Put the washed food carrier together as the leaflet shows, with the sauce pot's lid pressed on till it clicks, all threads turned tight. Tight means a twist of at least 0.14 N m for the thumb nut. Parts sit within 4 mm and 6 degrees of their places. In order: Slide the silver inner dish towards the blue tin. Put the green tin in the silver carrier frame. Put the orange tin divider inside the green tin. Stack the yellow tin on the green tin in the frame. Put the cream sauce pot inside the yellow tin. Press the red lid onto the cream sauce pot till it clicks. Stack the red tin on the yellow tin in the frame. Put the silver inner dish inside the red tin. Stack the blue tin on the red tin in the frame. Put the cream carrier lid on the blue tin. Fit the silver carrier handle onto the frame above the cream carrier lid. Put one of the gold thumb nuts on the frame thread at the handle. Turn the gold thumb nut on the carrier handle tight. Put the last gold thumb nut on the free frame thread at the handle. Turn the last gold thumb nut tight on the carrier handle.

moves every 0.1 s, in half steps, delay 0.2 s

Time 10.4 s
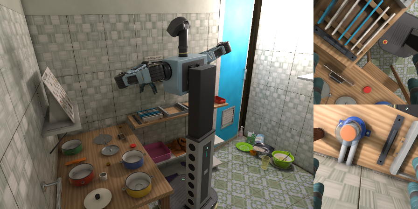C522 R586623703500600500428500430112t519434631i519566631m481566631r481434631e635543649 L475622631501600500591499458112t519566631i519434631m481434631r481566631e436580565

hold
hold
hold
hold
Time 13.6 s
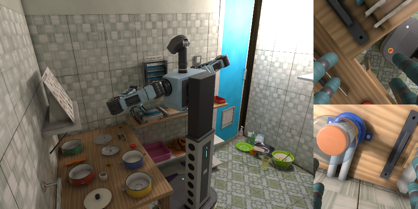C522 R585649703500600500428500430112t519434631i519566631m481566631r481434631e635570650 L451663599504598518598499481060t519537631i519461632m481461632r481539632e430607515

L422544390516478500500t500488500i500512500m500512500r500488500
L424542394516478500500t500494500i500512500m500512500r500488500
L426542395516478500500t500494499i500506499m500506499r500494499
L426542397516478500500i500506499m500506499r500494499
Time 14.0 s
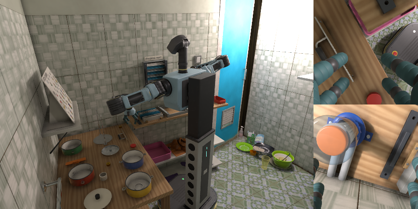C522 R585649703500600500428500430112t519434631i519566631m481566631r481434631e635570650 L438670582502596528600499493034t519524631i519473632m481473632r481527632e439596493

L428540398515480502500t500491498i500512497m500512497r500488497
L427540400515480502500t500499500i500503500m500503500r500497500e543456460
L429538401515480502500t500491497i500514495m500514495r500486495
L429538404515480502500t500503501i500497501m500497501r500503501
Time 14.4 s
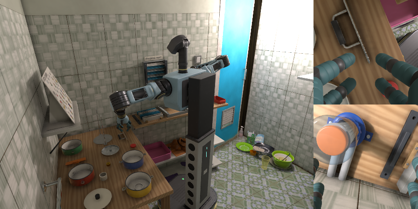C522 R585649703500600500428500430112t519434631i519566631m481566631r481434631e635570650 L426677567499593536600499504018t519517630i519483630m481483630r481517630e446586484

L430538402514478504500t500503501
L430540402514480504500
L432538403513480506500
L439534415511482504500
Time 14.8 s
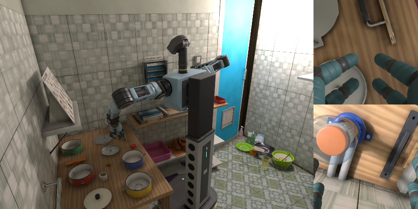C522 R585649703500600500429500430112t519434631i519566631m481566631r481434631e635571650 L415683552494590544599499515022t519520631i519481631m481481631r481519631e451583481

L449528430510484503500
L467518454
L482510475
L495504490501498503500
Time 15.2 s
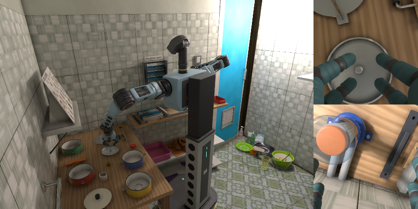C522 R585649703500600500429500430112t519434631i519566631m481566631r481434631e635571650 L406688540489587548597499524024t519520631i519480631m481480631r481520631e452584479

hold
hold
hold
L498518511
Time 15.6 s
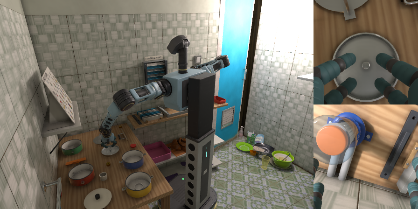C522 R585649703500600500429500430112t519434631i519566631m481566631r481434631e635571650 L405688539487587548597500525024t519520631i519480631m481480631r481520631e452585479

L496538523501500498500
L494548529
L495546527
L497540521
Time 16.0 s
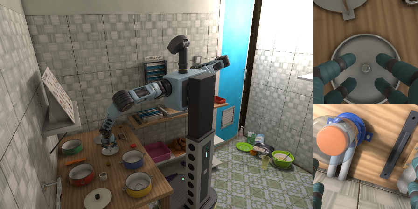C522 R585649703500600500429500430112t519434631i519566631m481566631r481434631e635571650 L404693542488587549597500525024t519520631i519480631m481480631r481520631e449588482

L497534517
L498522511
hold
hold
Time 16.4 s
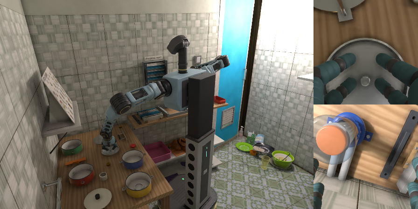C522 R585649703500600500428500430112t519434631i519566631m481566631r481434631e635571650 L403698545488587549597499525024t519520631i519480631m481480631r481520631e446591484

hold
hold
Lt500495500i500505500m500505500r500495500
hold
Lt500495500
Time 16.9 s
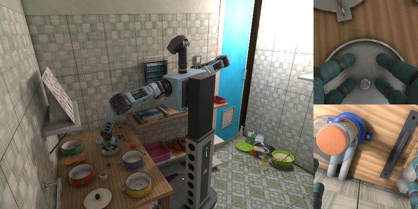C522 R585649703500600500429500430112t519434631i519566631m481566631r481434631e635571650 L403699545488587549597499525022t519519631i519481631m481481631r481519631e445592485

Lt500495500i500505500m500505500r500495500
Lt500497499i500504499m500504499r500496499
Lt500488495i500519492m500519492r500481492
Lt500479489i500531481m500532481r500468481
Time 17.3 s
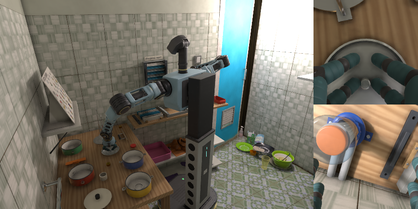C522 R585649703500600500429500430112t519434631i519566631m481566631r481434631e635571650 L403699545488587549597499525011t519513631i519486631m481486631r481514631e445592485

Lt500479488i500532479m500535477r500465477
Lt500486492i500521486m500530481r500470481
Lt500493496i500512493m500522488r500478488
L504498498t500500499i500503498m500513494r500487494
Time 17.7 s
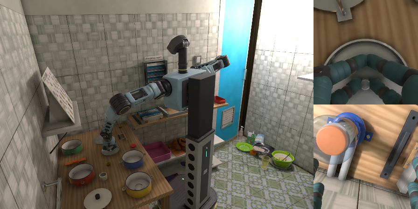C522 R585649703500600500429500430112t519434631i519566631m481566631r481434631e635571650 L403699545488587549597499525000t519506628i519496627m481488630r481512630e445592485

L508498498t500506502i500493502m500504499r500497499
L520498494t500507502i500492502m500503499r500498499
L537498489t500505502i500493502m500503499
L550498486t500493497i500509495m500517492r500483492
L561498483t500481490i500526484m500532481r500468481
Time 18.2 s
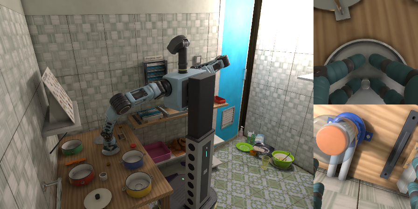C522 R585649703500600500428500430112t519434631i519566631m481566631r481434631e635571650 L406699545488587549597500525007t519513630i519490629m481487631r481513631e446591484

L564498483t500474484i500535473m500540469r500459469
L567498482t500482489i500526481m500538473r500463473
L561498483t500488493i500518488m500531480r500470481
L556500485t500494497i500509494m500523487r500477488
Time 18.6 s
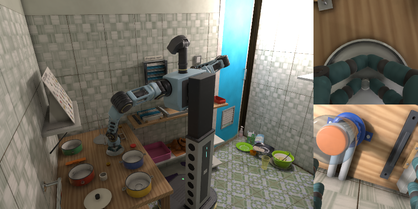C522 R585649703500600500429500430112t519434631i519566631m481566631r481434631e635571650 L415699542488587549597500525000t519507627i519497625m481488630r481511630e449588482

L541498490t500501500i500501499m500514493r500486494
Lt500507502i500491503m500505498r500496498
Lt500508503i500489504m500502499r500498499
Li500491504m500503499
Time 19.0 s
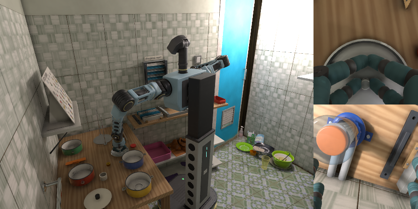C522 R585649703500600500429500430112t519434631i519566631m481566631r481434631e635571650 L423699540488587549597500525000t519509628i519495626m481487630r481512630e451586480

Lt500492497i500511495m500519491r500481491
L501500498t500478488i500530481m500534478r500466478
Lt500473484i500536472m500541469r500459469
Lt500483489i500525481m500538473r500463473
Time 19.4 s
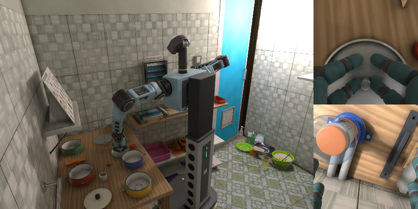C522 R585649703500600500429500430112t519434631i519566631m481566631r481434631e635571650 L423699540488587549597500525000t519507627i519496625m481488630r481512630e451586480

Lt500489494i500516489m500531481r500469481
Lt500495498i500508495m500523488r500477488
Lt500501501i500499500m500514494r500486494
Lt500508503i500490504m500505498r500495498
Lt500509503i500488504m500502499r500498499
Lt500501501i500498501m500510496r500490496
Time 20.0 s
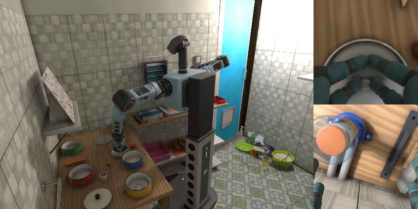C522 R585649703500600500429500430112t519434631i519566631m481566631r481434631e635571650 L423699540488587549597500525000t519508627i519495625m481488630r481512630e451586480

Lt500485493i500520489m500527485r500473485
Lt500474484i500535474m500540470r500460470
Lt500477485i500531476m500540469r500460469
Lt500484490i500523483m500537473r500464473
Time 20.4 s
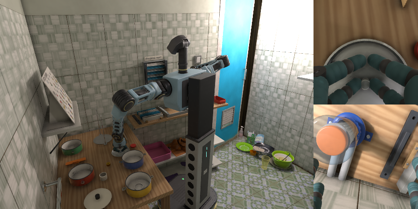C522 R585649703500600500429500430112t519434631i519566631m481566631r481434631e635571650 L423699540488587549597500525000t519507626i519497624m481488630r481511630e451586480

Lt500490495i500515491m500530482r500470482
Lt500496498i500507496m500522488r500478488
Lt500502501i500498501m500514494r500487494
Lt500508504i500489505m500504499r500497499
Lt500509503i500488505m500502499r500498499
Lt500499500i500500501m500512495r500488495
Lt500484491i500521487m500529483r500471483
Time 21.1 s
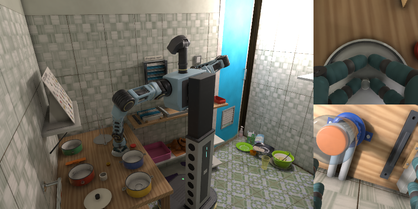C522 R585649703500600500429500430112t519434631i519566631m481566631r481434631e635571650 L423699540488587549597500525008t519514629i519490627m481487631r481513630e451586480

Lt500473484i500536473m500541469r500459470
Li500530477m500540469r500460470
Lt500487493i500519487m500534478r500467478
Lt500493497i500511493m500526485r500474485
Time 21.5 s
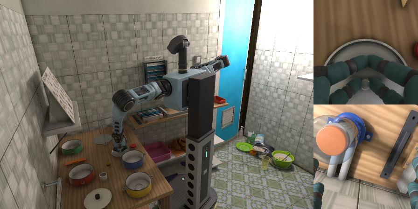C522 R585649703500600500429500430112t519434631i519566631m481566631r481434631e635571650 L423699540488587549597500525000t519507626i519497624m481488630r481511630e451586480

Lt500499500i500503499m500518491r500483492
Lt500505503i500494503m500509497r500492497
Lt500509504i500488505m500502499r500498499
hold
Lt500492496i500510495m500521490r500479490
Lt500478487i500530480m500536476r500465477
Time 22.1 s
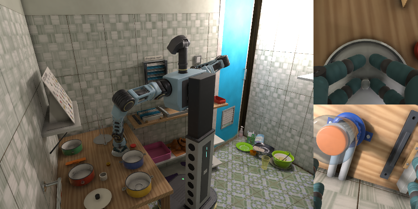C522 R585649703500600500429500430112t519434631i519566631m481566631r481434631e635571650 L423699540488587549597500525010t519515630i519488628m481487631r481513630e451586480

Lt500474483i500536473m500541469r500460469
Lt500482488i500526479m500540469
Lt500485490i500522482m500537472r500463472
Lt500497497i500509493m500525484r500475485
L502494497t500517504i500483505m500499498r500502498
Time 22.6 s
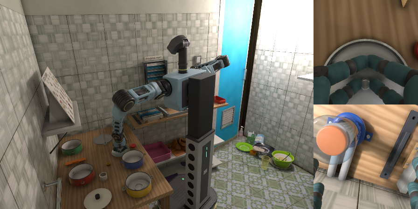C522 R585649703500600500429500430112t519434631i519566631m481566631r481434631e635571650 L423699540488587549597500525000t519507626i519497624m481489630r481511630e451586480

L503482490t500530506i500465507m500480501r500520501
L504468481500502500500t500529505i500465507m500477501r500523501
L501452471498504499500t500517502i500477503m500479501r500521501
L495442466495510497500t500505500i500491501m500490500r500509500
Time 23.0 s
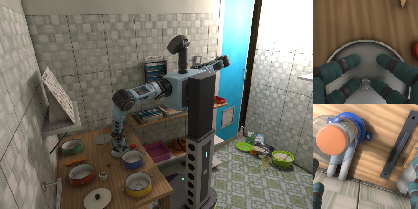C522 R585649703500600500429500430112t519434631i519566631m481566631r481434631e635571650 L423697539488587549597500525043t519532631i519473630m481476631r481525631e453584479

L483446471489520496500t500499500m500497500
L471458478480532495500t500498500i500500501
L462470486475540494500t500498500i500501500m500501500
L454478491473544495500t500498500i500502500
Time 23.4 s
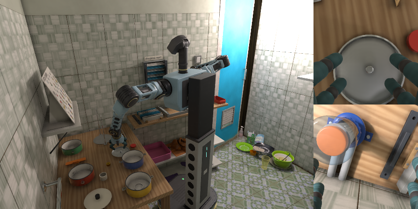C522 R585649703500600500429500430112t518434631i519566631m481566631r481434631e635571650 L421688534494589545599499516057t519536631i519464631m481466631r481534631e457578477

L450482493473544495500
L449484492472544497500
L447488491471542499500t500499500i500501500
L444494492472542504500i500501500
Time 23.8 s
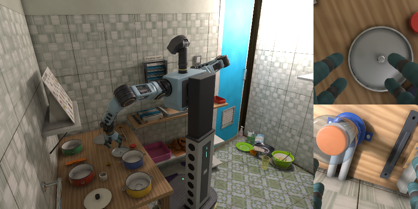C522 R585649703500600500429500430112t519434631i519566631m481566631r481434631e635571650 L414685533506595531600497491053t519535631i519465631m481467631r481534631e452580480

L444502492471540513500i500502500
L442510491473538521500
L439520489476538528500
L436528490479536532500
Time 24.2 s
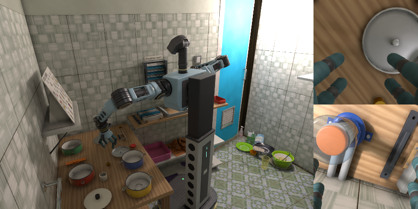C522 R585649703500600500428500430112t519434631i519566631m481566631r481434631e635571650 L405685531506599514595498469052t519534631i519466631m481467631r481534631e448585483

L434534489479536534500
L433534490481536535500
L436528494483538536500
L439520496485538537500
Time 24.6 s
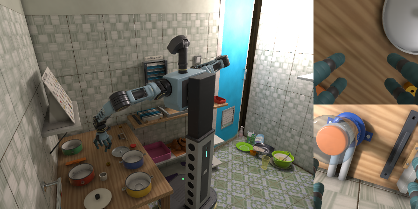C522 R585649703500600500428500430112t519434631i519566631m481566631r481434631e635571650 L395690529493600504588508453051t519534631i519467631m481467631r481534631e445588485

L443508501487538537500
L448494506487538537500
L449472516484538535500
L450448526479538532500
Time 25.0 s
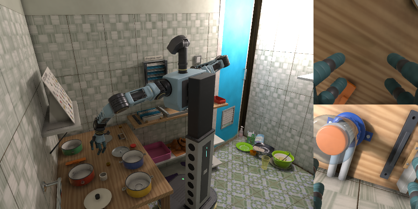C522 R585649703500600500428500430112t519434631i519566631m481566631r481434631e635571650 L384693529472596499571520433051t519534631i519467631m481467631r481534631e443592488

L454422538478536529500
L456406546478536529500
L454408549477536531500
L451422547477538531500
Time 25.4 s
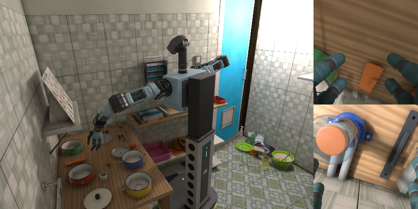C522 R585649703500600500428500430112t519434631i519566631m481566631r481434631e635571650 L376682534456590496552522417051t519534631i519467631m481467631r481534631e443592488

L444448543477540526500
L436474536478542522500
L428500531477544519500
L422518528477544519500
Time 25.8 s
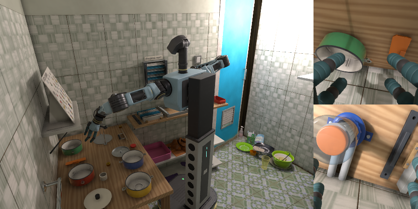C522 R585649703500600500428500430112t519434631i519566631m481566631r481434631e635571650 L366672542442582496530517406051t519534631i519467631m481467631r481534631e441594490

L417534525477544519500e472544546
L417544522479542520500
L424544517482538517500
L438538514486532515500
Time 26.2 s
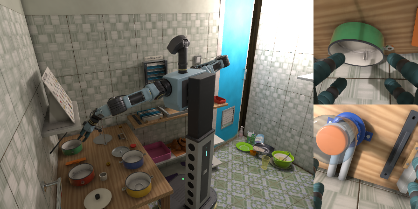C522 R585649703500600500428500430112t519434631i519566631m481566631r481434631e635570650 L353676546434575501505506400051t519534631i519467631m481467631r481534631e437600497

L463524508491520511500
hold
L496504500498504503500
hold
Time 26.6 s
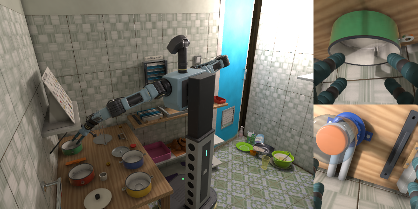C522 R585649703500600500428500430112t519434631i519566631m481566631r481434631e635570650 L345681549430571506491500400051t519534631i519467631m481467631r481534631e435605502

hold
L500502500
L490512501
L478524501
L464538502
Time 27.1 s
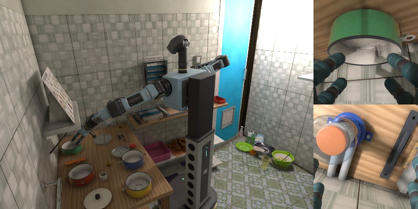C522 R585649703500600500429500430112t519434631i519566631m481566631r481434631e635570650 L345681549430571506490499400051t519534631i519467631m481467631r481534631e435606502

L456548504
L456546504502500501500
L463540503
L471528501
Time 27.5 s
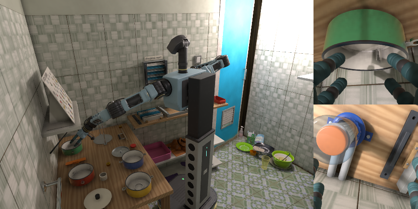C522 R585649703500600500429500430112t519434631i519566631m481566631r481434631e635570650 L339688549430571507490499400051t519534631i519467631m481467631r481534631e433612510

L479522499t500499499
L487516499
Li500499500
Lt500501500
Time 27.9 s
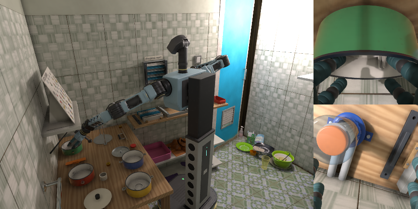C522 R585649703500600500428500430112t519434631i519566631m481566631r481434631e635570650 L334692550430571507490500400049t518533631i519468631m481467631r481534631e432615516

Li500498500
Lt500502501
hold
L501504498
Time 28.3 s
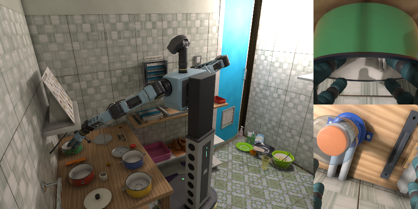C522 R585649703500600500428500430112t519434631i519566631m481566631r481434631e635570650 L333693550430571507490500400048t518532631i519468631m481467631r481534631e432616518

hold
L505504499i500497500
L511502497500500500500
L524502496499500497500
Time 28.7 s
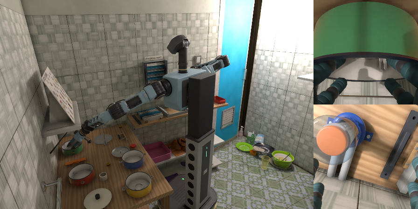C522 R585649703500600500428500430112t519434631i519566631m481566631r481434631e635570650 L334693550430571507490500400049t518533631i519468631m481467631r481534631e432616518

L538504495500500493500
L554504493498500487500i500498500
L565504493499500483500i500498501
L572504492497500477500
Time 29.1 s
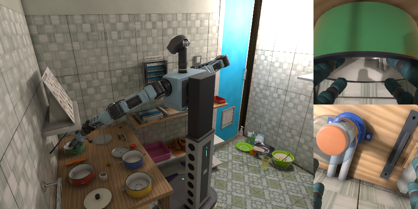C522 R585649703500600500428500430112t519434631i519566631m481566631r481434631e635570650 L338693550432573507490500400050t518533631i519467631m481467631r481534631e433614513

L577502493498500476500i500499501
L580502492498500473500
L581500493498500473500i500501500
L581500493498500473500i500502500
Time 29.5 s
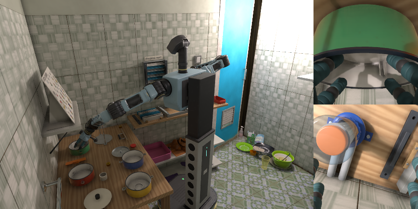C522 R585649703500600500428500430112t519434631i519566631m481566631r481434631e635570650 L350694548442581506491500400052t518533631i519465632m481467631r481534631e434609506

L580502492498500473500i500502499
L580502492498500473500
L580502492498500473500
L580502492498500473500
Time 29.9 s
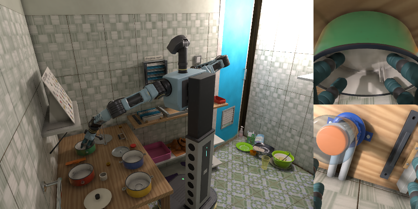C522 R585649703500600500428500430112t519434631i519566631m481566631r481434631e635570650 L362694547454589504491500400050t518533631i519467631m481467631r481534631e436605501

L581502490498500473500
L580502492498500473500
L580502492499500474500
L572502492498500476500
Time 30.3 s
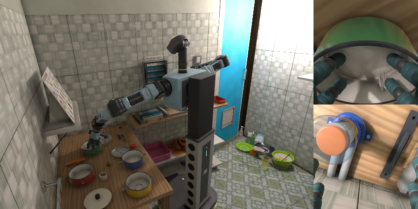C522 R585649703500600500428500430112t519434631i519566631m481566631r481434631e635570650 L375695546467594503491500400050t518533631i519468631m481467631r481534631e437602497

L561502495498500480500
L543500495499500486500
hold
Lt500500499
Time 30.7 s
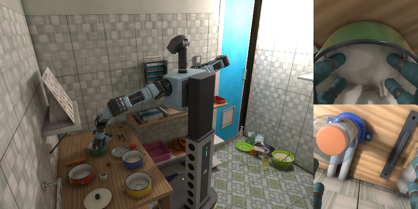C522 R585649703500600500429500430112t519434631i519566631m481566631r481434631e635570650 L385695545477597502491500400050t518533631i519468631m481467631r481534631e438600494

hold
hold
L496500500500494493500t500504500i500495500m500496500r500503500
L489500498499488486500t500511500i500488500m500489500r500510500
L481500500497480477500
